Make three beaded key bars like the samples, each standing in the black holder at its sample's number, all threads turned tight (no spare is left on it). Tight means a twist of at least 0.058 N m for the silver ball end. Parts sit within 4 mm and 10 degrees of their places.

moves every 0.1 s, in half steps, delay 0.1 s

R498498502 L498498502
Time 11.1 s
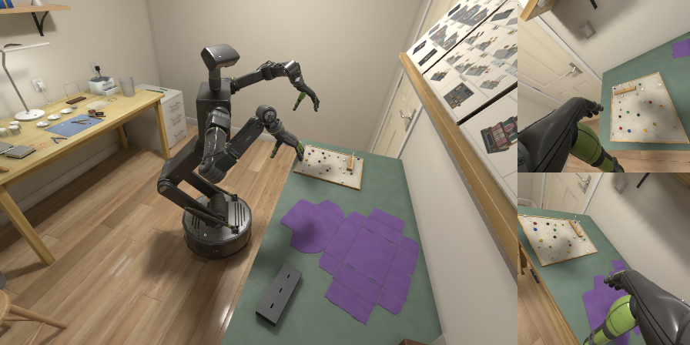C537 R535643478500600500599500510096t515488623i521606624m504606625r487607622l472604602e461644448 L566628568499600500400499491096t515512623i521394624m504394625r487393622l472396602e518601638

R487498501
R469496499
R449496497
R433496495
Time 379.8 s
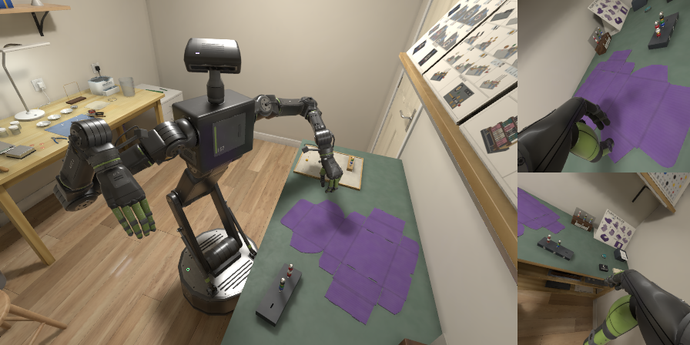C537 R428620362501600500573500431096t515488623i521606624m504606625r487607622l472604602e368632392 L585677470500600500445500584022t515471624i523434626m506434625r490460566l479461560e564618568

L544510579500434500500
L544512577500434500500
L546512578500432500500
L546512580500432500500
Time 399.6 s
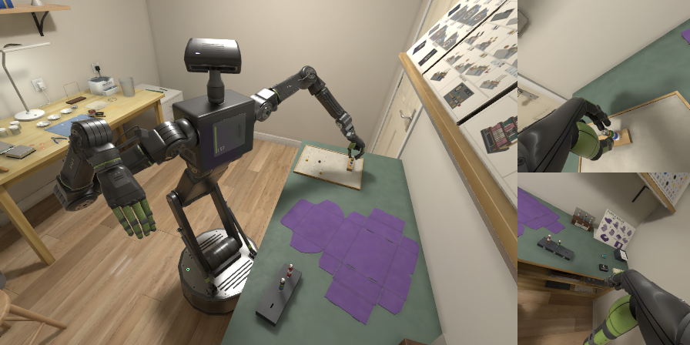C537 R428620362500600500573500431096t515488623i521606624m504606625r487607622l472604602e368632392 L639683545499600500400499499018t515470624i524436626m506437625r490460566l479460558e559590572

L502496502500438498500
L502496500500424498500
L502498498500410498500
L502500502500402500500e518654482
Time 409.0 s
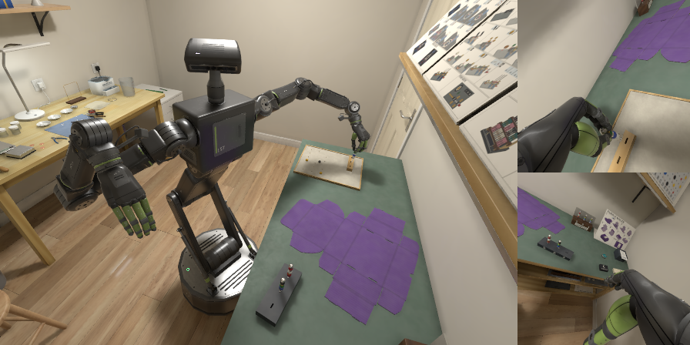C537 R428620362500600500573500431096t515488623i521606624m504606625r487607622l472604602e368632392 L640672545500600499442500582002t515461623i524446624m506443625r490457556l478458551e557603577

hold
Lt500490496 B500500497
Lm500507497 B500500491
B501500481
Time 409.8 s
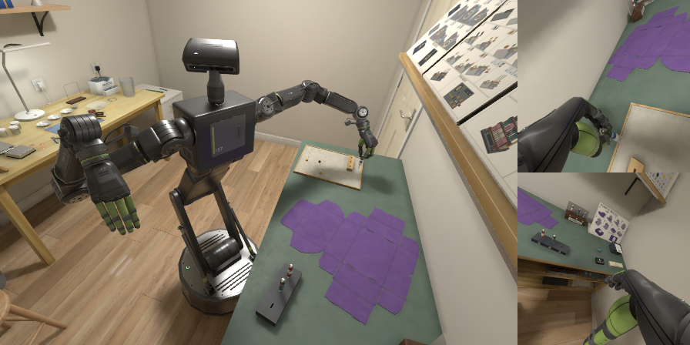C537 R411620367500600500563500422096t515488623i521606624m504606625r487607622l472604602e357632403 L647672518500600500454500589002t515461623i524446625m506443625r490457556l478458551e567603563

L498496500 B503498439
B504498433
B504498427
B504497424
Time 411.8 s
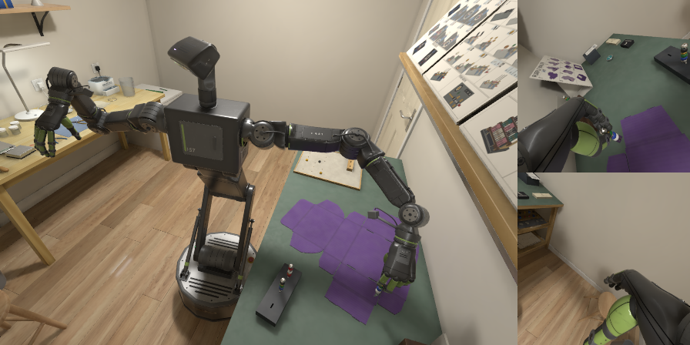C537 R335620440500600499478499402096t515488623i521606624m504606625r487607622l472604602e330632507 L600672352500600500540500591002t515461623i524446625m506443624r490457556l478458551e585603439

hold
hold
hold
hold
L490484500500498500500
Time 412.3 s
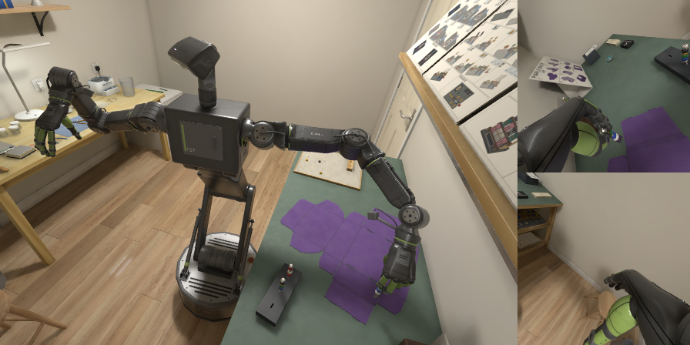C537 R335620440500600500478500402096t515488623i521606624m504606625r487607622l472604602e330632507 L600672352500600500540500592002t515461623i524446625m506443624r490457556l478458551e585603439

L476474497500494500500
L446478494500484500500
L418490492500474500500
L399498492500470500500
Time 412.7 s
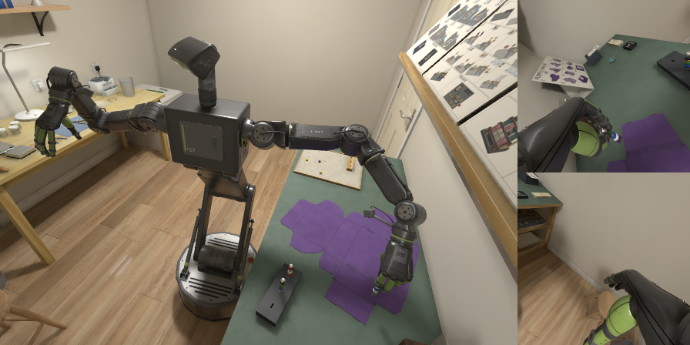C537 R335620440500600500478500402096t515488623i521606624m504606625r487607622l472604602e330632507 L593668351500600500532500595002t515461623i524446625m506443624r490457556l478458551e585597443

L396500489500468500500t499487496i498506498m500509496
L402500489500470500500t500485495i498507497m500510495
L410500490498474502500t500483494i498508497m500511495
L414500491500476502500t501484494i499506497m500510495
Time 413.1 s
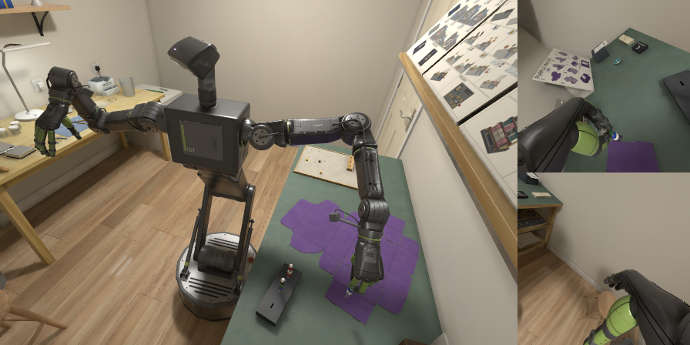C537 R335620440500600500478500402096t515488623i521606624m504606625r487607622l472604602e330632507 L572669349501600501511499599002t514462624i523447624m506443625r490457556l478458551e582587440

L412500491500474502500t501486495i499504498m499509496e501524478
L412500489500472502500t501487495i499503499
L417498486500472500500t501488496i499502499m499508496
L425500489503472497500t501489496i499503499m500509496
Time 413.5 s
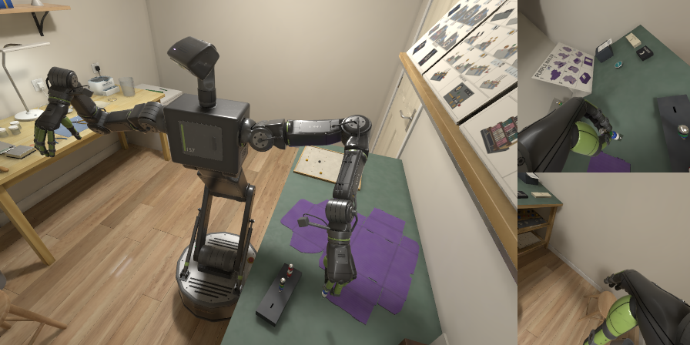C537 R335620440500600500478500402096t515488623i521606624m504606625r487607622l472604602e330632507 L551669347500600501491499600002t513461623i523447624m506442625r490457556l478458551e584598435

L428502490507472495500e484684453
L428500490513472495500e452672428
L417500488520474494500e426632402
L411506486525472491500e408594389
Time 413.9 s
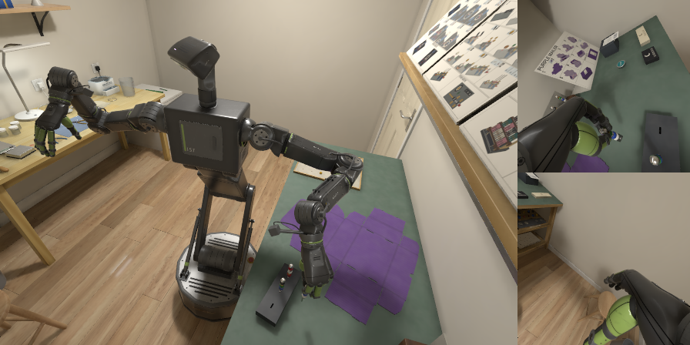C537 R335620440500600500479500402096t515488623i521606624m504606625r487607622l472604602e330632507 L535670345502599511471490595002t514461623i523447625m506442625r490457556l478458551e575632421

L407508486527470488500e394562386
L423518489528476486500e406532405
L450530493527484488500e433508434
L480532498520492492500e463496463
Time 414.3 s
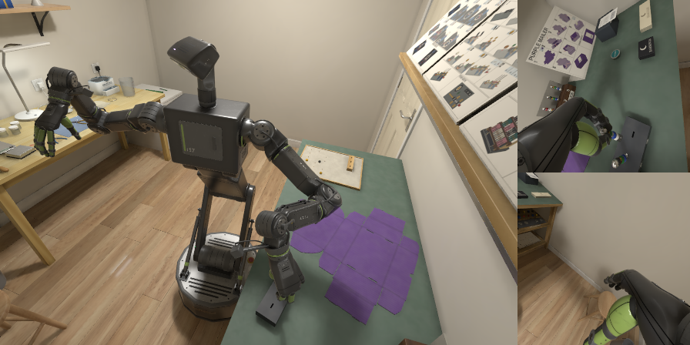C537 R334620440500600500478500402096t515488623i521606624m504606625r487607622l472604602e330632507 L518674343507595531453476585002t514461623i523447625m506442625r490457556l478458551e557641402

L494526501515498495500t501491497i499503499e482494482
L500516500t501493498i499502499m500508496e493496492
L502506500t501494498
Lm500507497
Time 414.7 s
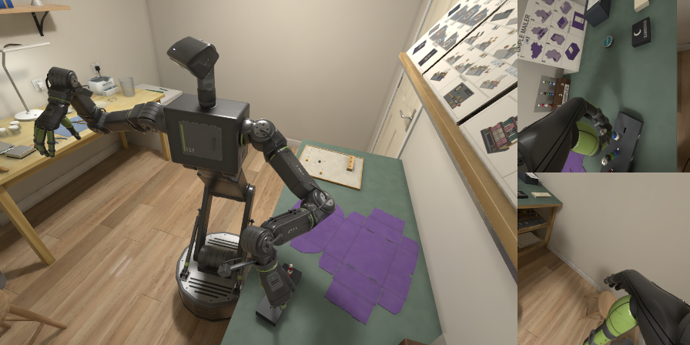C537 R335620440500600500478500402096t515488623i521606624m504606625r487607622l472604602e330632507 L517678343509592537452471583003t514462624i523446625m506443625r490457556l478458551e554640399

hold
Lt500491497
hold
hold
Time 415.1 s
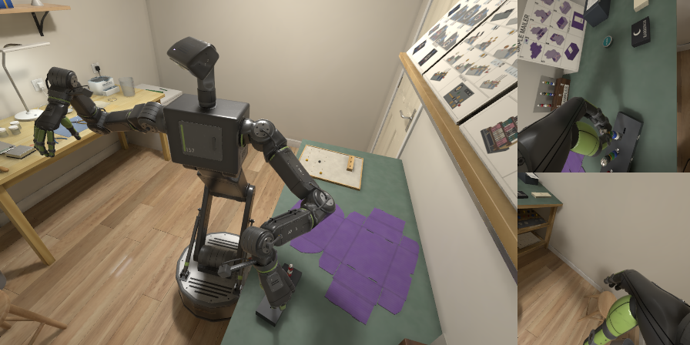C537 R334620440500600500478500402096t515488623i521606624m504606625r487607622l472604602e330632507 L517677343509592537452471583003t514463624i523446624m506443625r490457556l478458551e554640399

hold
hold
L503498503
hold
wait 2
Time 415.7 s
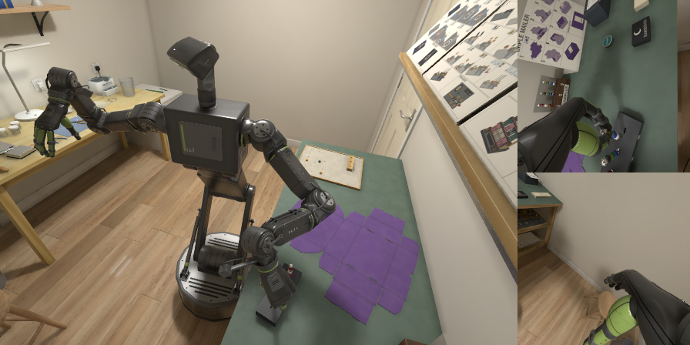C537 R335620440500600500478500402096t515488623i521606624m504606625r487607622l472604602e330632507 L518677343509592537452471583003t514463624i523446624m506443625r490457556l478458551e555640400

L503508503509496506500e500494498
L505518503518494512500e501488494
L506518501512494509500e501492496
L502512498i500502500m499507496
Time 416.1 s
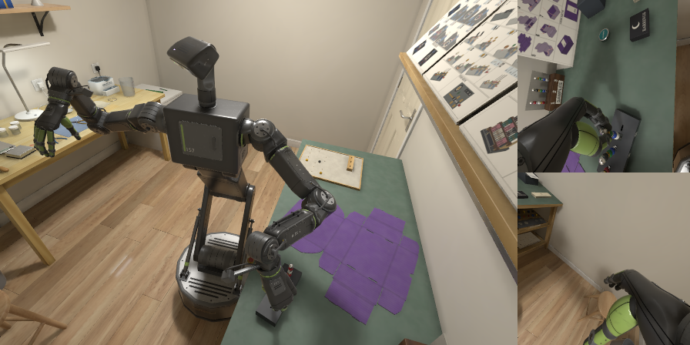C537 R335620440500600500478500402096t515488623i521606624m504606625r487607622l472604602e330632507 L518681343503589545451462579003t514463624i523446625m506443625r490457556l478458551e555639399

L501508494
L502506490
L502502492
Li499502499m500506497
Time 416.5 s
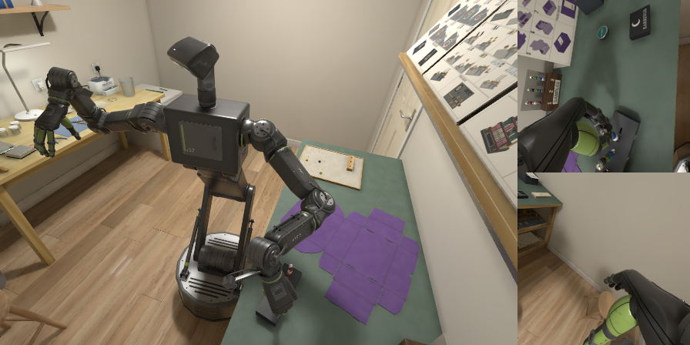C537 R334620440500600500478500402096t515488623i521606624m504606625r487607622l472604602e330632507 L518682341503589545451462579002t514462624i524446625m506444624r490457556l478458551e554639398

hold
hold
hold
L503500497500502502500
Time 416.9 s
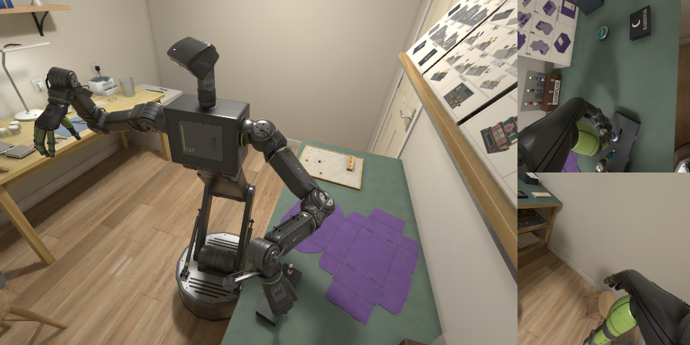C537 R335620440500600500478500402096t515488623i521606624m504606625r487607622l472604602e330632507 L518682341503589545451462579003t514462624i524446625m506443624r490457556l478458551e554639398

L504500491501506504500
L507498489
L507498489
L506498491498500498500t500490497i499504499m500507497
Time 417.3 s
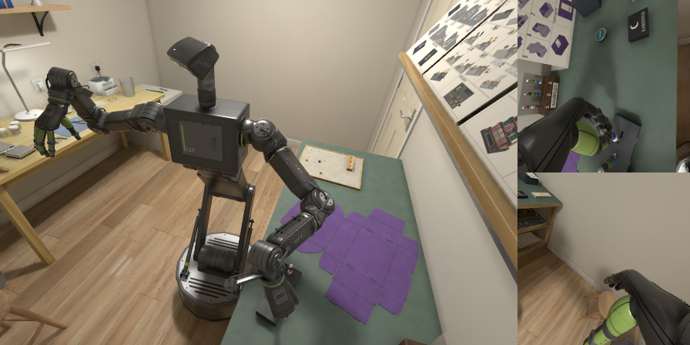C537 R335620440500600500478500402096t515488623i521606624m504606625r487607622l472604602e330632507 L519682339503589545454461580003t514462624i524446625m506443624r490457556l478458551e553639398

L504500493497502495500
L494498501490506490500
L484498507485508486500t500491497
L481498510483508486500t500492497i499503498m500507497
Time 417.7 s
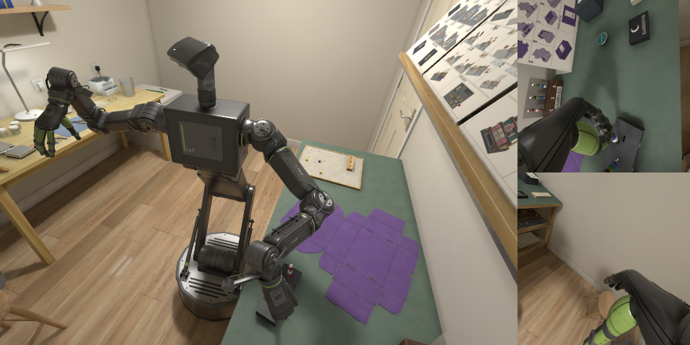C537 R335620440500600500478500402096t515488623i521606624m504606625r487607622l472604602e330632507 L518682338510591539454469583002t514462624i524446625m506443624r490457556l478458551e553639397

L481496510482506488500t500493498m500506498
L488494510480504496500i499503499
L496494509479502503500t500492497m500506497
L505496513480502508500t500491497
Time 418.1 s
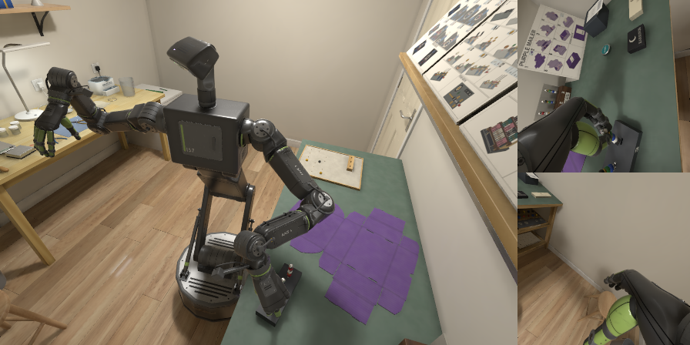C537 R334620440500600500478500402096t515488623i521606624m504606625r487607622l472604602e330632507 L515682339515596525456483588003t515462624i524445625m506443625r490457556l478458551e555640400

L509496516481500510500
L507498516488500510500t500492498
L505502513490500506500t500491497i499504498
L506504511490500506500t500489496i499505498m500507497
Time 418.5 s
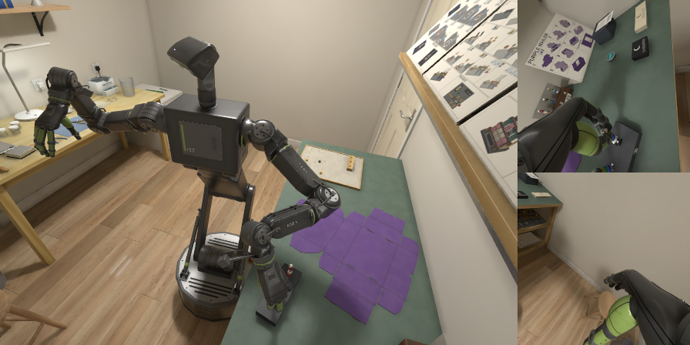C537 R335620440500600500478500402096t515488623i521606624m504606625r487607622l472604602e330632507 L516681342509598515457491590003t515463624i523446625m506444624r490457556l478458551e561640405

L508506510490500506500t500488495
L507508508495500505500t500486495i499505498m499508497
Lt500484495i499506498
Lt501482493i498507497m499509496
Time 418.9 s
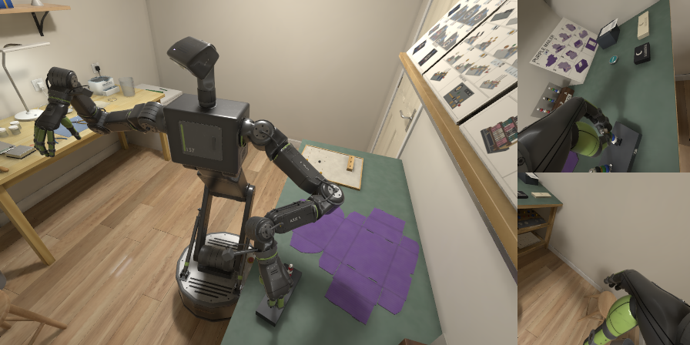C537 R334620440500600499478500402096t515488623i521606624m504606625r487607622l472604602e330632507 L517681343506599509457494590002t514462624i524447625m506444624r490457556l478458551e564639408

L502508502
Lt501484494i498506498
Lt501485495m500508497
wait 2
L503496503t500487495i499505498m501507498
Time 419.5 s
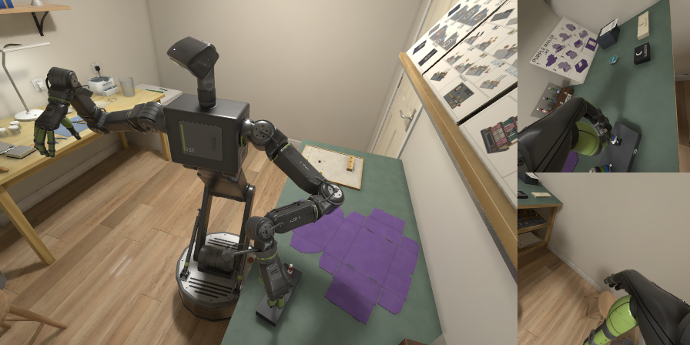C537 R334620440500600500478500402096t515488623i521606624m504606625r487607622l472604602e330632507 L516681343506599509457494590001t515462624i523446625m505444624r490457556l478458551e564639408

L503484503504500501500t500488496
L504484499514498501500t500492497i499503499m500505498
L505488495526496502500t500495498i500501499m500504498
L505496497532496503500t500496499
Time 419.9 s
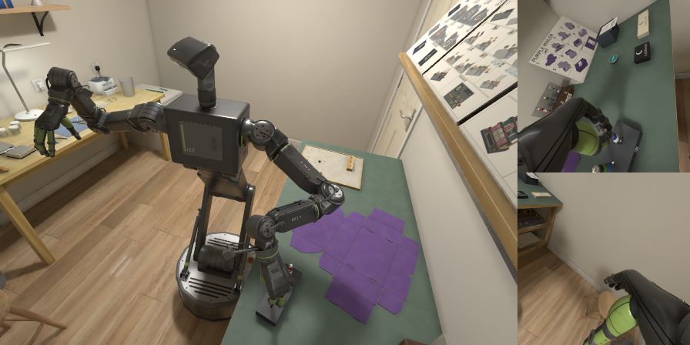C537 R335620440500600500478500402096t515488623i521606624m504606625r487607622l472604602e330632507 L517679343505598520456485589003t514462624i524446625m506443625r490457556l478458551e562638406

L505496497534496503500r500500501
L505498497533496501500t500494498m500505498
L505498497529496500500t500493498
L504498501518496502500t500492498i499502500m500506498r499500500
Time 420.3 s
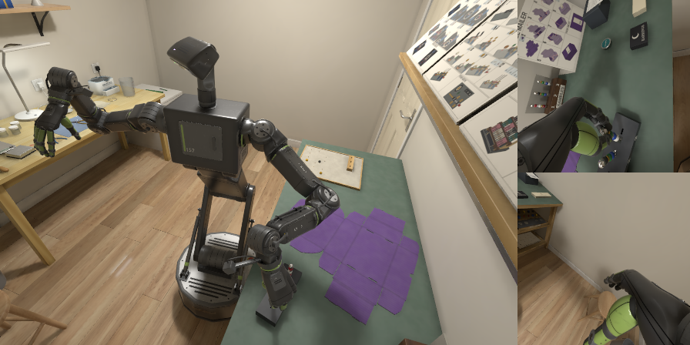C537 R335620440500600500478500402096t515488623i521606624m504606625r487607622l472604602e330632507 L518678343503592540454466582003t514462624i524446625m506443625r490457556l478458551e556638399

L502498502506498501500
L502498502
Lt500495498m499505497
Lt500497499i500501500m499504498
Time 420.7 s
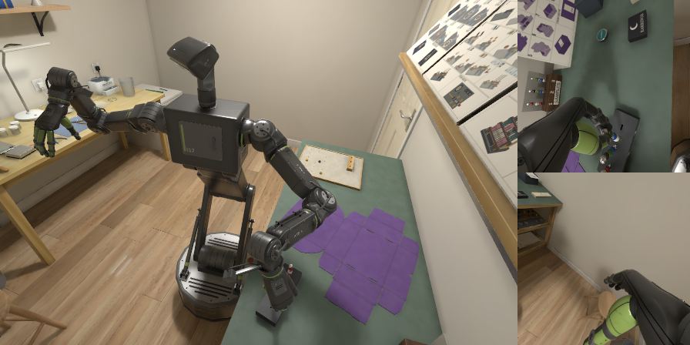C537 R335620440500600500478500402096t515488623i521606624m504606625r487607622l472604602e330632507 L518678343502589545453461580003t514462624i524446625m507443625r489457556l478458551e555638399

L502498500t500498499m500503498r500500501l501501502
Lr500501502
Lr500501503l501501502
Ll500500502
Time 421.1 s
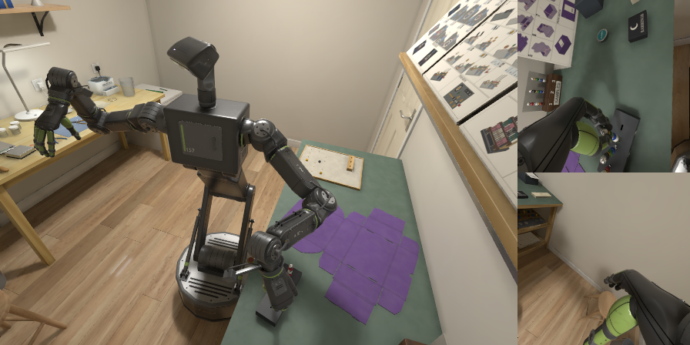C537 R335620440500600500478500402096t515488623i521606624m504606625r487607622l472604602e330632507 L518678343502589545453461580004t514464624i524446626m506443625r490458558l479459553e555638399

Lt500495499
L502500502494500501500t500494498i499501499e511494507
L501506504483498504500r500500499l501500499
L503510505482496506500
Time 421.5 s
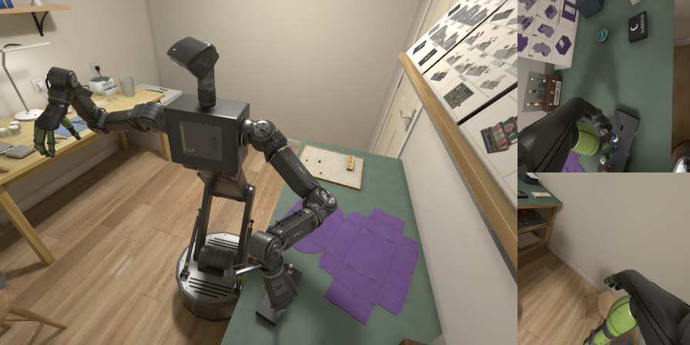C537 R334620440500600500478500402096t515488623i521606624m504606625r487607622l472604602e330632507 L518679343502591542453464581004t514463624i524445625m506443625r490458560l478459554e557637401

L503510505491496504500t500494498i499503499m500505498
L502508498t501492498i499504499m499506498r500499498l500499499
L500508490t501491497i499505498l500499498
L501504488r500499498
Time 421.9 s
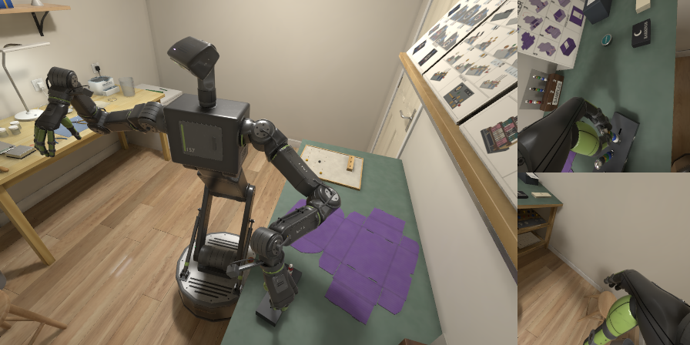C537 R335620440500600500478500402096t515488623i521606624m504606625r487607622l472604602e330632507 L518682342499593536453468582003t515463624i524446625m506444625r490458558l478459552e558639402

Li499503499m500505498
Lt500493498
hold
hold
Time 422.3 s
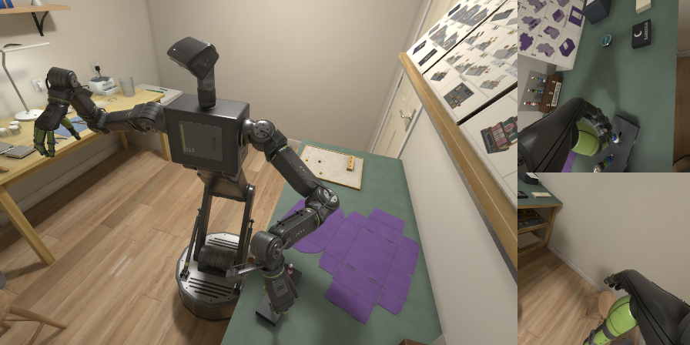C537 R335620440500600500478500402096t515488623i521606624m504606625r487607622l472604602e330632507 L518682341499593536453468582003t515462624i524445625m506444625r490457557l478459551e558639402

L502500500m500504498l500500499
Lt500493498
Lt500494498
Li500503499l501500500
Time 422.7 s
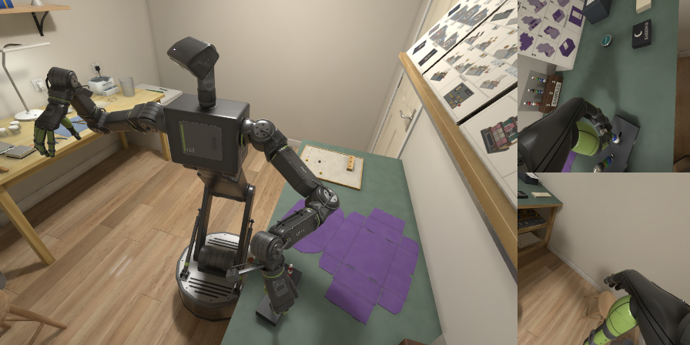C537 R335620440500600500478500402096t515488623i521606624m504606625r487607622l472604602e330632507 L518682341499593536453468582003t515463624i524445625m506444625r490457556l478459551e558639402

L502498500498502502500l501500501
L507500495499506504500
L510500492
L508498490
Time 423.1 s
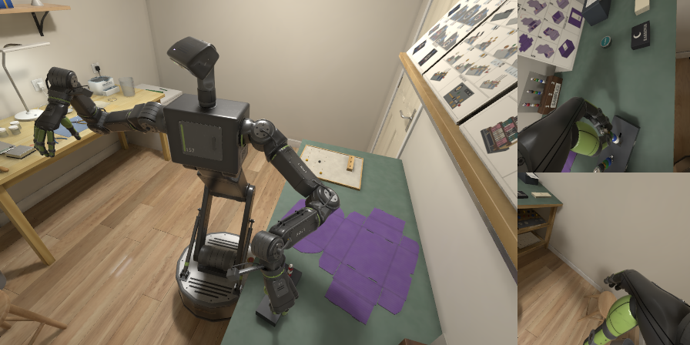C537 R335620440500600500478500402096t515488623i521606624m504606625r487607622l472604602e330632507 L519682340498593536455467583003t515463624i524446625m506444625r490457557l478459551e558638402

L507498489498502500500
L506500491498502498500
L499500496495502493500
L489496504488506487500
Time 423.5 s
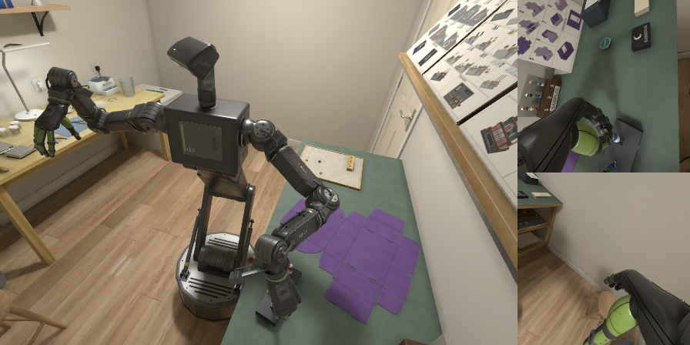C537 R335620440500600500478500402096t515488623i521606624m504606625r487607622l472604602e330632507 L520682338501594535456469584003t515463624i524446625m506444625r490457557l478459551e558638401

L482496508483508484500
L479496510481508485500
L483496511479506491500
L492494510479504502500
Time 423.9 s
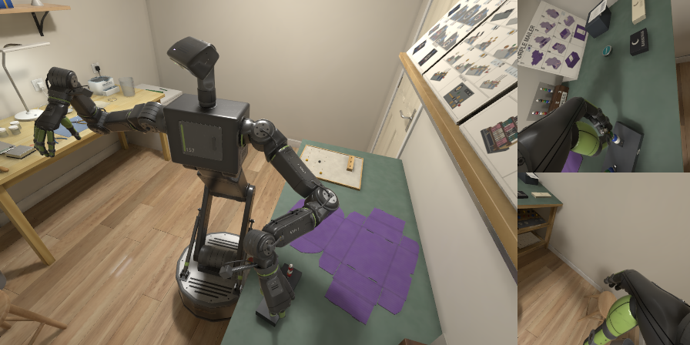C537 R334620440500600500478500402096t515488623i521606624m504606625r487607622l472604602e330632507 L516682339511597523458484589003t515463624i524446625m506444625r490457557l478459551e558639402

L500494510480502508500
L507496514481500510500
L509496516486500509500
L505498513490500508500
